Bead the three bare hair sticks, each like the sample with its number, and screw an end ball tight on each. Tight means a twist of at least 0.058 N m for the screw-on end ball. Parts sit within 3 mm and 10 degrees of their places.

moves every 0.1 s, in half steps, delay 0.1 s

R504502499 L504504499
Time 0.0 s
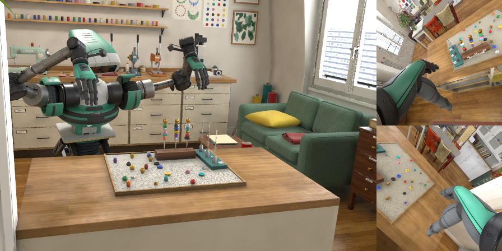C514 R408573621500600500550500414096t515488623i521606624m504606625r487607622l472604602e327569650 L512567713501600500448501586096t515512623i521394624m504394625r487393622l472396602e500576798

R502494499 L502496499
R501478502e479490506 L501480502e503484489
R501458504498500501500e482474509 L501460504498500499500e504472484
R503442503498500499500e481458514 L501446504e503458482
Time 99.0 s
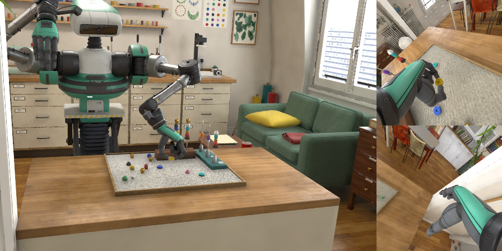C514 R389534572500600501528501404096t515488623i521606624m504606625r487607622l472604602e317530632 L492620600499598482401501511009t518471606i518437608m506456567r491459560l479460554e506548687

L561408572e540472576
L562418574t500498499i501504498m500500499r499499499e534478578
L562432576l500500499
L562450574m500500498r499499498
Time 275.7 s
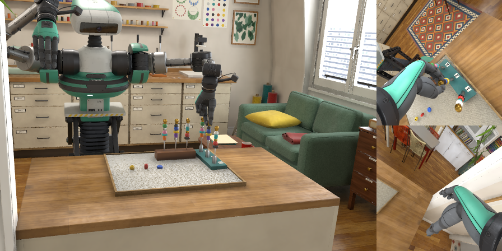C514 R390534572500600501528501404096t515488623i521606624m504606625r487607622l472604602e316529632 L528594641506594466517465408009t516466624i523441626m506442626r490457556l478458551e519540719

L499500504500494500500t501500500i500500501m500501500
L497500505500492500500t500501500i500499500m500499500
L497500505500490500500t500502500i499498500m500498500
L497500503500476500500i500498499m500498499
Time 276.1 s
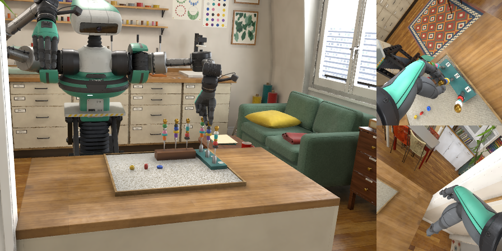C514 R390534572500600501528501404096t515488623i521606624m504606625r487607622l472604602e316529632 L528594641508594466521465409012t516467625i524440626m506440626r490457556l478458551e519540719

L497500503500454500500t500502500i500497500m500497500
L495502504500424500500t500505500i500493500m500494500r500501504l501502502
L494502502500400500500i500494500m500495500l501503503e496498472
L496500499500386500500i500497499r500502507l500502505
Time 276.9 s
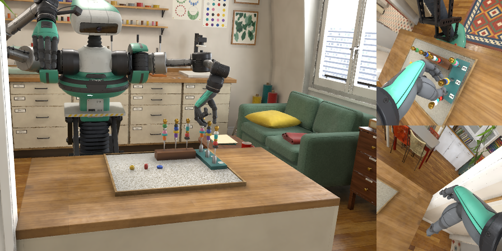C514 R390534572500600501528501404096t515488623i521606624m504606625r487607622l472604602e316529632 L527594641534594495593465487024t515473625i524433625m506434626r490459563l478461556e519541721

L500502500501382502500l500500502
L501502498498382501500r500500502l500500502
Re517502495 L501500498498382501500r500501501e501498510
L502500499498382501500
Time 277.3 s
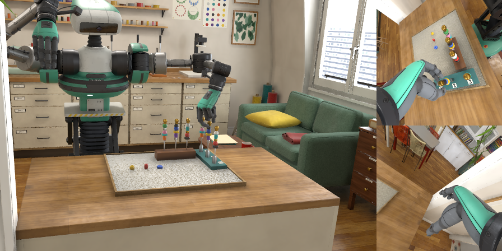C514 R390534572500600501528501404096t515488623i521606624m504606625r487607622l472604602e316529632 L528594641527594521573466560024t515473625i524433625m506434626r490459566l479461559e520542727

L504498501500382500500l500500501
L505500503500382500500
L503502503500384500500
L503502503500384500500
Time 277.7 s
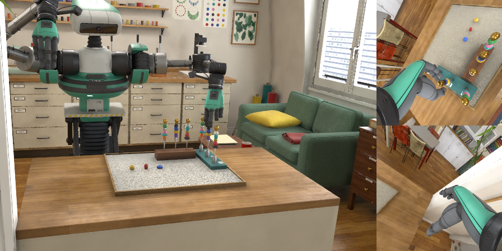C514 R390534572500600501528501404096t515488623i521606624m504606625r487607622l472604602e316529632 L528594641502594534506466594024t515473625i524433625m506434626r490460566l478461560e520543734

L504500505500382500500e499490482
L504500505500382500500
L504500507500382500500
L502504508500382500500
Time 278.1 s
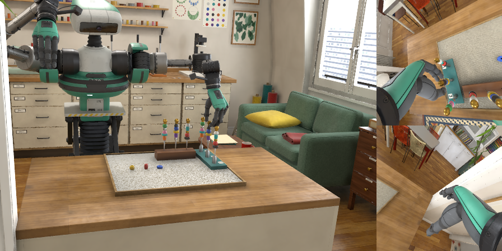C514 R390534572500600501528501404096t515488623i521606624m504606625r487607622l472604602e316528632 L528593641477594524436466569024t515473625i524433625m506434626r490460566l478461560e520543736

Re517502495 L502502508500382500500e499482452
L500500508500382500500
L500500508500382500500
L498500509501382502500
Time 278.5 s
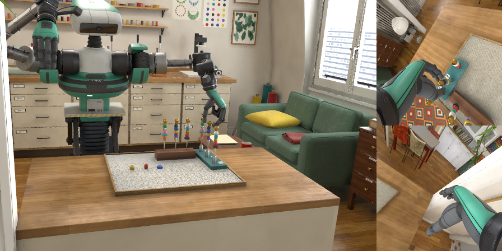C514 R390534572500600501528501404096t515488623i521606624m504606625r487607622l472604602e316528632 L528594641466594499406466500024t515473625i524433625m506434626r490460566l478461560e520542732

L496502509502382501500
L494500510502382501500e492482434
L494502508501386502500t500496500i500501501m500504500e492482440
L495500505500406500500t500494500i500504501m500506500
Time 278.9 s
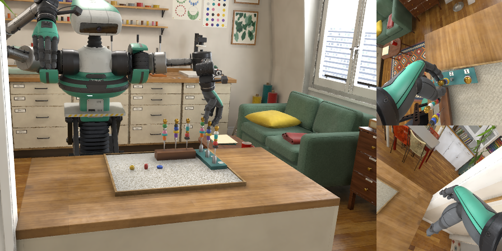C514 R390534572500600501528501404096t515488623i521606624m504606625r487607622l472604602e316528632 L528594642477594474436465431024t515473625i524433625m506434626r490460566l478461560e519540725

L495500505500434500500i500504500m500506499
L497500505500466500500t500495500i500507500m500506500
L499502504500490500500t500495500i500507500m500506500
L499502504500504500500t500495500i500506500m500501500
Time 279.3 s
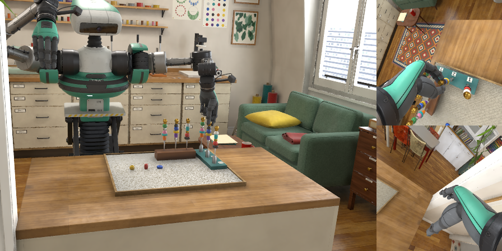C514 R390534572500600501528501404096t515488623i521606624m504606625r487607622l472604602e316528632 L528594641489594467468465412013t515467625i524439626m506439626r490460566l478461560e519539722

Lt500498499i500503499m500502498
L499500502501506502500t501494498i499503499m500504498l500500499
L501500502500508500500t501490497i499505498m500507498r500500497l501500497
L501500502500524500500
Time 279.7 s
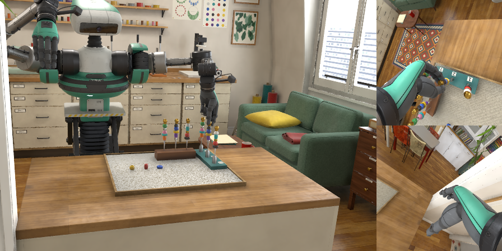C514 R390534572500600501528501404096t515488623i521606624m504606625r487607622l472604602e316528632 L528594641487594468465465413011t515466625i524441626m507440626r490460566l478461559e519539722

L501500502500546500500r500500497
L502500501500576500500t501490497i499505498m499506497r500500497l501500497
L504500499500600500500t500491497r500500497
L501500498499614498500r500500497e498498509
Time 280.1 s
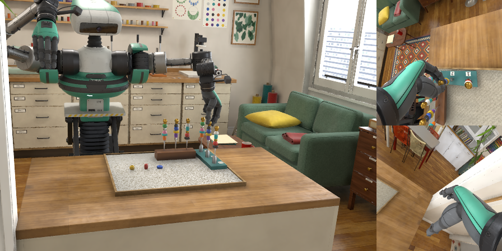C514 R390534572500600501528501404096t515488623i521606624m504606625r487607622l472604602e316528632 L528594641476594475435465432009t515465625i524441626m506441626r490460562l479461556e519540724

L501500498499618498500t500490496r500500497l500500498
L499500498499618498500t501489496i499505498m500507497l500500498
L499500496500618500500t501488496i499506498r500499498l500499498
L497498497500618500500
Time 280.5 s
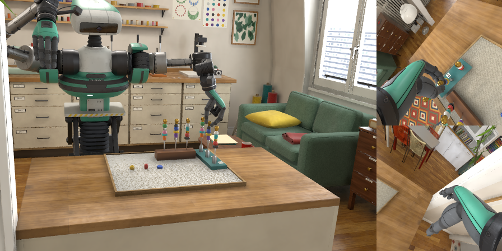C514 R390534572500600501528501404096t515488623i521606624m504606625r487607622l472604602e316528632 L528594641466594500406466501009t515465624i524442625m506441626r491460559l479461553e520541730

L497498497498618501500r499499499l500499499
L495498497498618501500r499499499l500499499
L493498498498618499500e502494485
Re520510490 L494500500498618499500
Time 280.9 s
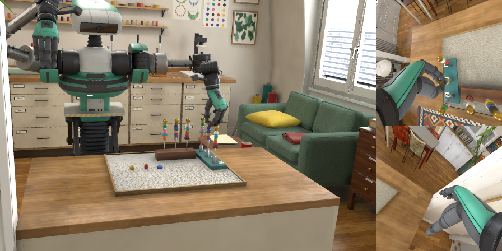C514 R390534572500600501528501404096t515488623i521606624m504606625r487607622l472604602e316528632 L528594641477594525437466570009t515466624i524442625m506442626r490459557l479459552e520544735

L492498500498618501500r500499499l500499499
L492500502500618500500e501490460
L490498503500618500500e502484454
L491498505499618498500t500488496r500498499e502486448
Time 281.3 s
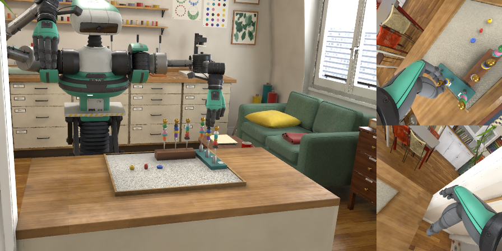C514 R390534572500600501528501404096t515488623i521606624m504606625r487607622l472604602e316529632 L528594641503594534508466594009t516466624i524442625m506442626r490458556l478458551e520544735

L491500507500618500500e500492440
L491498507500618500500e500490438
L494498508500618500500e496488439
L494498508500620500500e495488435
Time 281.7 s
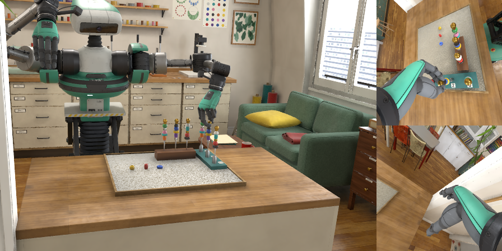C514 R390534572500600501528501404096t515488623i521606624m504606625r487607622l472604602e316529632 L528594641527594520574466558009t516466624i524442625m506442626r490457556l478458551e520542729

L494498510500620500500e492488434
L496500509502618499500e491490438
L498500509502618499500t498488496e490490442
L499500511502618499500e491492444
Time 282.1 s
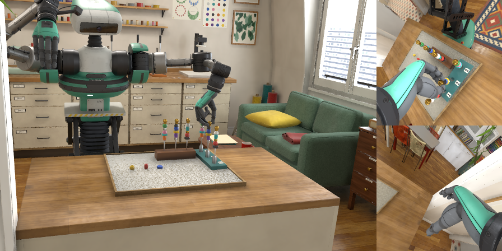C514 R390534572500600501528501404096t515488623i521606624m504606625r487607622l472604602e316529632 L528594641534594493593465486008t516466624i524442625m506442626r490457556l478458551e519540723

L501498510502618499500
L502498508501618498500
L502500508501614498500
L502500508501594498500
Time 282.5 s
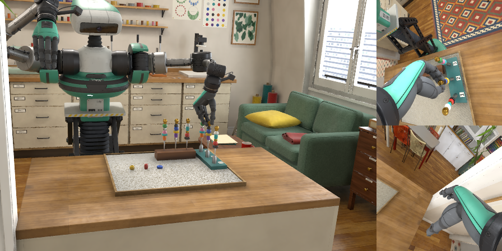C514 R390534572500600501528501404096t515488623i521606624m504606625r487607622l472604602e316529632 L528594641519594470553465423008t515465624i524442625m506441626r490457556l478458551e519540719

L502498506502568499500e496494472
L499498504502536499500
hold
hold
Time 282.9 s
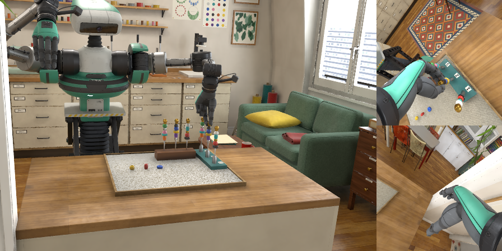C514 R390534572500600501528501404096t515488623i521606624m504606625r487607622l472604602e316529632 L528594641505594466518465408008t515465624i524442625m506441626r490457556l478458551e519540719

L497500505501496498500t499492498i499504499m500505498
L497500505499494498500t500497499i500501499m500502499
L497500505499492498500t500501500i500499500m500499500
L497500505500490500500t500501500i500499500m500499500
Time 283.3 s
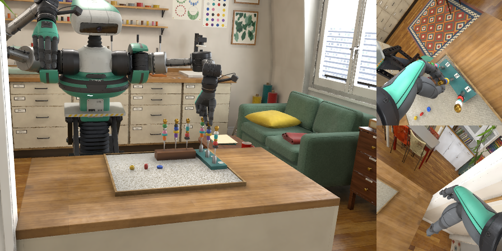C514 R390534572500600501528501404096t515488623i521606624m504606625r487607622l472604602e316529632 L528594641507594466519465408010t515466624i525441625m506441626r490457556l478458551e519540719

L497500505500474500500t500502500i500498500m500498500
L497500503500454500500t500502500i500498500m500498500
L495500504500424500500t500505500i500494500m500493500r500501501l500501501
L494500502500400500500t500505500i499494500m500494499r500501502e496496472
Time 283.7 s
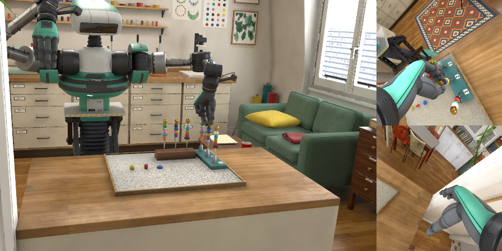C514 R390534572500600501528501404096t515488623i521606624m504606625r487607622l472604602e316529632 L528594641515594468540465415015t515468624i525439625m506438626r490457556l478458551e519540719

L494500500500386500500i499496500m500496499r500502506l501502505
L496500499498382501500r500501504l500501504
L496502499499382502500r500502507l501501506
L498502499499382502500r500501505e502500499
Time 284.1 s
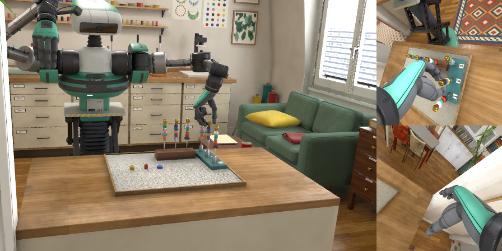C514 R390534572500600501528501404096t515488623i521606624m504606625r487607622l472604602e316529632 L528594641533594488588465469024t515473624i524434625m506433625r490459561l478460555e519540720

L498502499500382500500l501501504
L500500500500382500500r500500502l500500502
L500500500498382501500l500500501
L502500499498382501500
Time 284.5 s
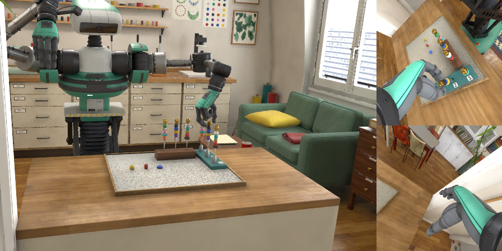C514 R390534572500600501528501404096t515488623i521606624m504606625r487607622l472604602e316529632 L528594641530594516583466543024t515473624i524434625m506433625r490460566l479461559e519541725

L502500499500382500500e502500508
L504502501500382500500
L502500501500382500500
L503502503498384501500
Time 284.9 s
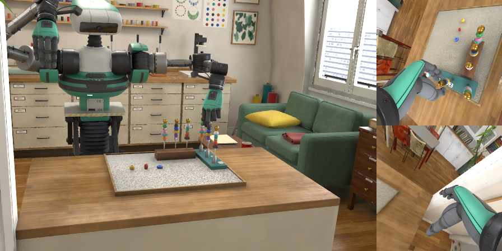C514 R390534572500600501528501404096t515488623i521606624m504606625r487607622l472604602e316529632 L528594641509594533525466591024t515473624i524434625m506433625r490460566l479461559e520543732

L503500503498384501500
Re517502495 L505500505500382500500e500490484
L504500505500382500500
L504500505500382500500
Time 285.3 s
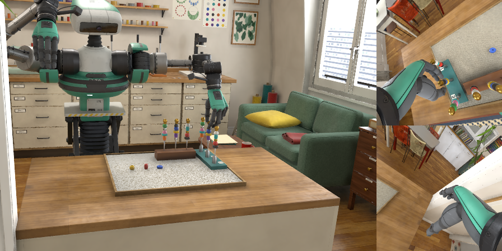C514 R390534572500600501528501404096t515488623i521606624m504606625r487607622l472604602e316529632 L528594641482594529451466580024t515473624i524434625m506433625r490460566l479461559e520544736

L502502508500382500500
L502502508502382499500
Re517502495 L500502508500382500500e499480444
L498502509501382502500e496474441
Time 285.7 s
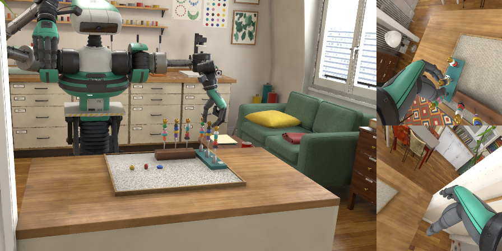C514 R390534572500600501528501404096t515488623i521606624m504606625r487607622l472604602e316529632 L528594641467594506408466519024t515473624i524434625m506433625r490460566l479461559e520543734

L499500511501382502500
L496498509502382501500
L494502510502382501500
L494502508501386502500t500498500i500503500m500503500
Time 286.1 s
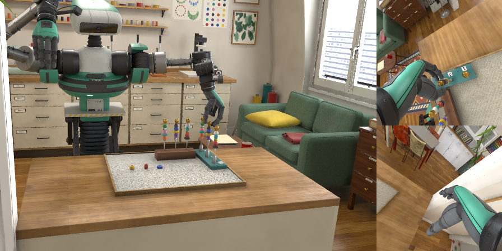C514 R390534572500600501528501404096t515488623i521606624m504606625r487607622l472604602e316529632 L528594641473594479424466445024t515473624i524434625m506433625r490460566l479461559e519540728

L496502507500406500500t500495500i500505500m500505500
L497500505500434500500i500505500
L497500505501466502500t500496500i500505500m500505500
L497500503501490502500t500496500i500505500m500505500
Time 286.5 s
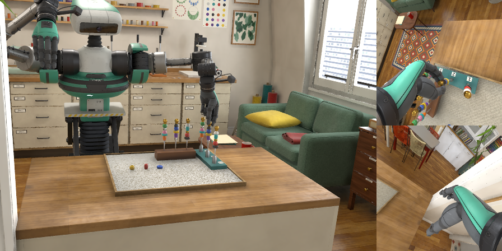C514 R390534572500600501528501404096t515488623i521606624m504606625r487607622l472604602e316529632 L528594641489594467467465412015t515469624i524439625m506438625r490460566l479461559e519540722

L499500504500502500500t500496500i500506500m500505500
L499502504500506500500t500498500i500501500m500500499
L499502502500506500500t500496499i499503499m500502499
L499502502500510500500t501492497i499504498m500504498r500500498l500500498e493490475
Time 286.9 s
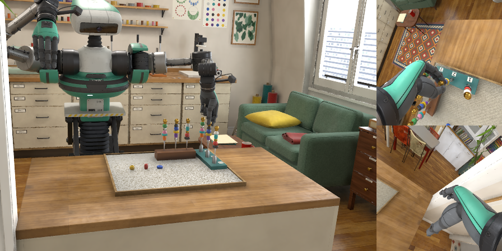C514 R390534572500600501528501404096t515488623i521606624m504606625r487607622l472604602e316529632 L528594642488594467466465413012t515467625i524441626m506440625r490460566l479461559e519540722

L501500502500524500500t501489496i499506498m499506498r500500497
L501500502500544500500i499506498l501500497
L502500501500576500500t500489497i499507498m500506498r500500497
L502500499499602498500t500490497r500500497l501499498
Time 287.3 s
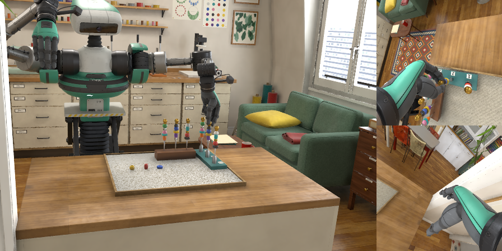C514 R390534572500600501528501404096t515488623i521606624m504606625r487607622l472604602e316529632 L528594641481594471448465422009t516465624i524442626m506441625r490460563l479461557e519539723

L502500499499614498500m500506498l501500498
L501500498500618500500r500500497l500500498e498502509
L499500498500618500500
L499500496500618500500i498505498r500499497l500500498
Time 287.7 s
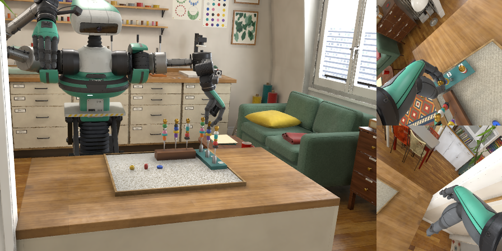C514 R390534572500600501528501404096t515488623i521606624m504606625r487607622l472604602e316529632 L528594641466594493408466482009t515466624i524443626m506441625r491460560l479460554e520541729

L497500497498618499500
L495500497498618499500
L494498500498618501500r499499498l500499498e502498493
L494500500500618500500
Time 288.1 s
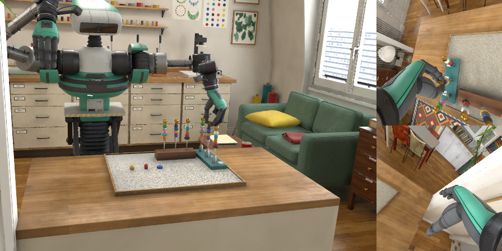C514 R390534572500600501528501404096t515488623i521606624m504606625r487607622l472604602e316529632 L528594641473594520424466555009t515466624i523442625m506441625r491459558l479460553e520543735

L494500500500618500500
L492500500498618499500r500498499l500499499
Re517502495 L492498502498618501500e500488463
L493498504498618501500
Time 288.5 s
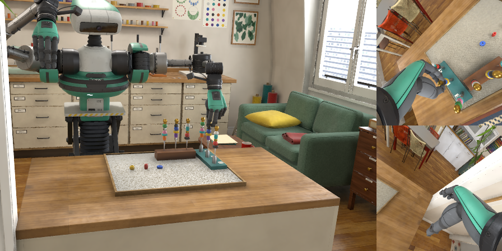C514 R390534572500600501528501404096t515488623i521606624m504606625r487607622l472604602e316529632 L528594641496594534489466593009t515466624i523443625m506442625r490458556l478459551e520544735

L493498504500618500500
L491500507499618498500
L493500506500618500500
L494500508500618500500e497488437
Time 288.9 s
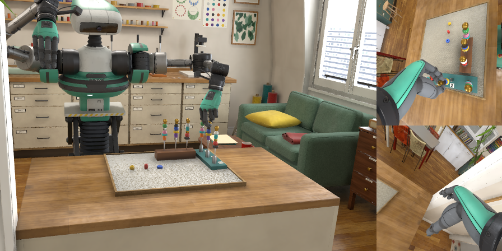C514 R390534572500600501528501404096t515488623i521606624m504606625r487607622l472604602e316528632 L528594641523594525560466572009t516466624i523442625m506442625r490457556l478459551e520542731

L494500508500618500500e497486435
L496498509500618500500e493486436
L498500509502620499500e491490438
L498500509502620499500t498489496e490492441
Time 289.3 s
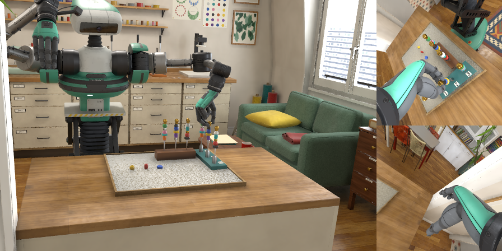C514 R390534572500600501528501404096t515488623i521606624m504606625r487607622l472604602e316529632 L528594641534594500594466505009t516466624i523442625m506442626r490457556l478459551e519541724

L498500509502618499500e491494446
L500500508502618499500e491492453
L502500508501618498500
L502498508501614498500
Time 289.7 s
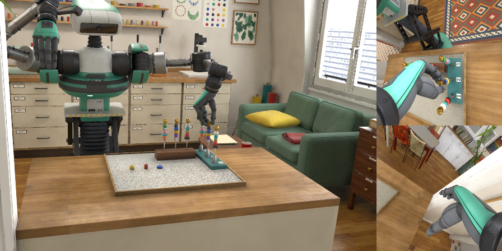C514 R390534572500600501528501404096t515488623i521606624m504606625r487607622l472604602e316529632 L528594641524594474567465435009t516466624i523442625m506441625r490457556l478459551e519540720

L502500506501594498500
L499500504502568499500
L499500504502536499500
Lt498490497m500506497
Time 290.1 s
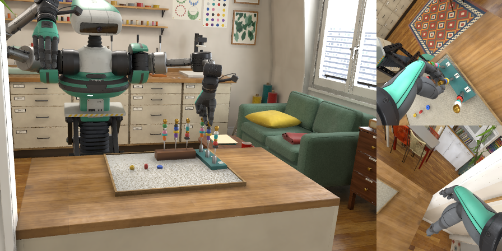C514 R390534572500600501528501404096t515488623i521606624m504606625r487607622l472604602e316529632 L528594641506594465520465409009t515465624i523442625m506441626r490457556l478459551e519540720

L497498505501502498500
hold
hold
L497500505500496500500t499495499i500503499m500503499
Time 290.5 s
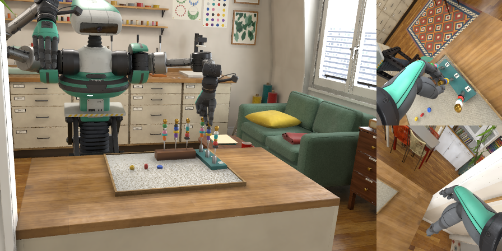C514 R390534572500600501528501404096t515488623i521606624m504606625r487607622l472604602e316529632 L528594641506594466517465408009t515465624i523442625m506441625r490457556l478459551e519540719

L497500505500494500500t501500500i500501500m500501500
L497500505500492500500t500501500i500499500m500499500
L497500503500490500500t500501500i499498500m500498500
L497500503500474500500t500502500i499497500m500498500
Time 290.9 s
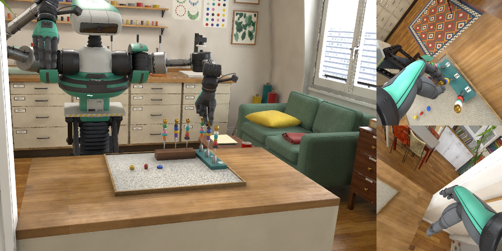C514 R390534572500600501528501404096t515488623i521606624m504606625r487607622l472604602e316529632 L528594641507594466521465409012t515467624i524441626m506440626r490457556l478459551e519540719

L495500504500454500500t500503500i500497500m500497500e495494468
L495500504500424500500t500505500i500493500m500495500r500502504l500501503
L494500502500400500500i500494500
L494502502500386500500i500496500r500502507l501502506e498502478
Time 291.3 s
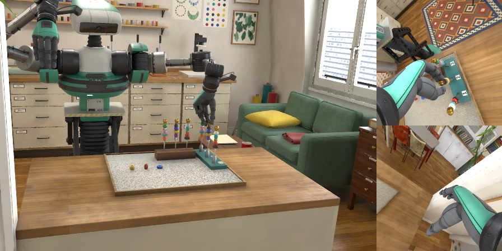C514 R390534572500600501528501404096t515488623i521606624m504606625r487607622l472604602e316529632 L528594641520594471554465424020t515471624i523435626m506436626r490458557l478459552e518540719

L494502500500382500500r500501505l500501504
L498500499500382500500r500501504l500500502
L498500499499382502500r500500502l500500502e502500499
L498500499498382501500r500500502
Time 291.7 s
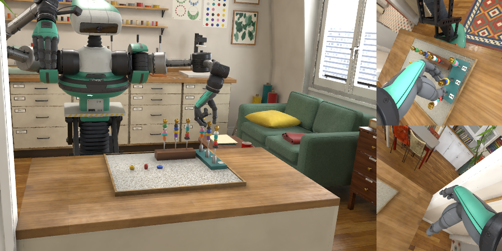C514 R390534572500600501528501404096t515488623i521606624m504606625r487607622l472604602e316529632 L528594641534594495593465487024t515472624i523433626m506434626r490460563l478460556e519541721

L499500498498382501500r500500502
L499500498500382500500l501500502
L502502499500382500500
Re517502495 L502502499498382501500e500498508
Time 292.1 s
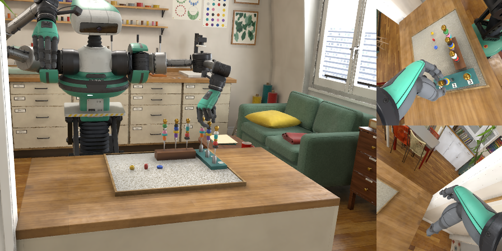C514 R390534572500600501528501404096t515488623i521606624m504606625r487607622l472604602e316529632 L527594641527594522573466560024t515473624i523433626m506434626r490460566l479461559e520542727

L504500501498382501500
L504498501498384501500
L505500503500384500500
L504502505500382500500
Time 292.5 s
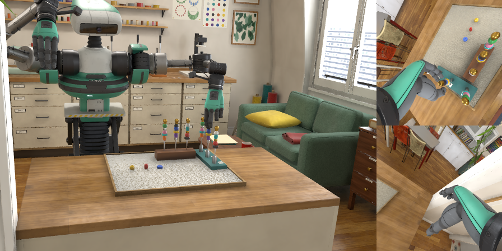C514 R390534572500600501528501404096t515488623i521606624m504606625r487607622l472604602e316529632 L528594641502594533506466594024t515473624i523433626m506434626r490460566l479461559e520543734

L504502505500382500500
L504500505500382500500e499488475
L502500506500382500500
L502500506500382500500
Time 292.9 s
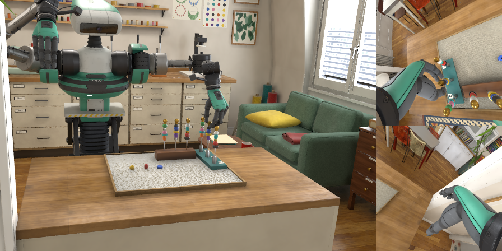C514 R390534572500600501528501404096t515488623i521606624m504606625r487607622l472604602e316528632 L528594641477594524435466568024t515473624i523433626m506434626r490460566l479461559e520544736

L500504508500382500500
Re517502495 L500502508500382500500e500480446
L498502509501382502500e498476440
Re520510490 L501498510501382502500
